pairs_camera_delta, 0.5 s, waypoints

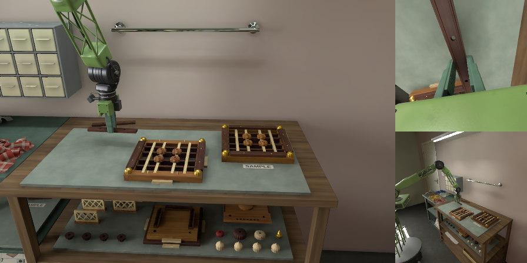R -337 -1 1316, 1 90 43, 12 -43 90, 24. Base. Camera 625, -1 -91 -42

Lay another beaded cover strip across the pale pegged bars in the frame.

position x=+124 y=+61 z=-133 rotation rx=-0.1 ry=-1.7 rz=-0.3 grip=-24 | base forward=+0 left=+0 turn_left=+0.0
